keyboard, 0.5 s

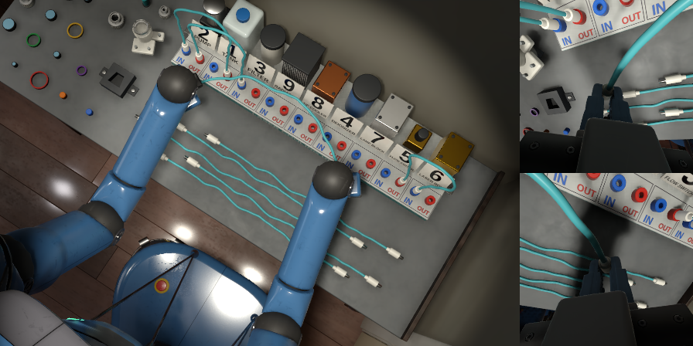R 174 1372 193, 18 98 6, 98 -18 1, 14. L -182 1372 418, -8 97 23, 48 23 -85, 12. Base. Camera 1497, 0 99 17, 100 0 0

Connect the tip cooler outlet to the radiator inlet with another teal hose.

R> a25 r36 w48 i24 e19 j7 x13 L> d70 r37 s15 i6 q20 l25 x12
